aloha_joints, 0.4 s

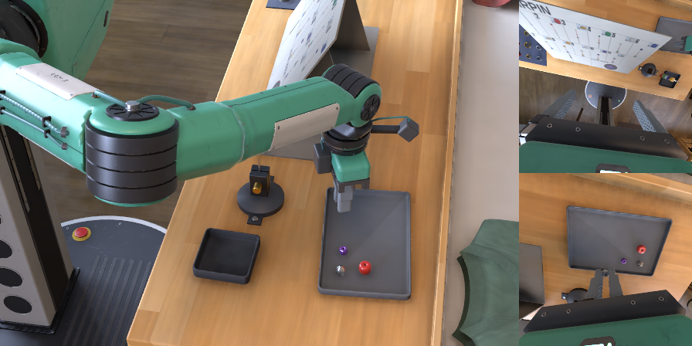R joints 108 40 -119 100 -79 71 35, 597 -219 929, 0 0 -100, 33 -94 0, 12. L joints 120 31 -81 112 -57 102 -94, 420 80 1219, 0 0 -100, 0 -100 0, 110. Torso joints 606. Camera 652 -1160 1901, -14 70 -70, 99 16 -3
[2.088, 0.542, -1.414, 1.953, -0.994, 1.774, -1.634, 1.00, 1.890, 0.700, -2.082, 1.753, -1.375, 1.237, 0.616, 0.11, 0.606]

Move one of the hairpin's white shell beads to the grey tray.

[2.090, 0.542, -1.413, 1.952, -0.992, 1.775, -1.634, 1.00, 1.849, 0.684, -2.119, 1.733, -1.416, 1.174, 0.620, 0.08, 0.605]
